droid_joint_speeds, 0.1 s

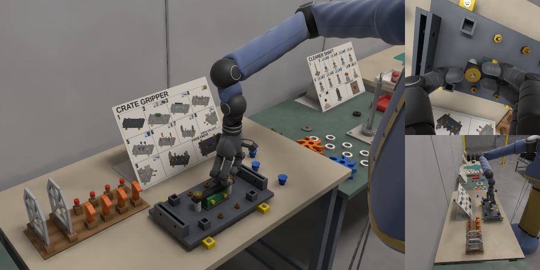R joints 65 55 -89 122 -80 -23 77, 551 -289 92, 1 0 -100, 22 97 0, 29, tips 0 -26 158, 15 25 160, -15 25 160. Torso joints 918. Base. Camera 273 826 919, 27 -82 -50, -95 -32 1

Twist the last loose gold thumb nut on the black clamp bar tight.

[0.14, -0.04, -0.21, 0.01, 0.05, -0.02, -1.78, 0.81, 0.000, 0.000, 0.000, 0.000, 0.000, 0.000, 0.000, 0.000, 0.000, 0.003, 0.000, 0.000, 0.00]
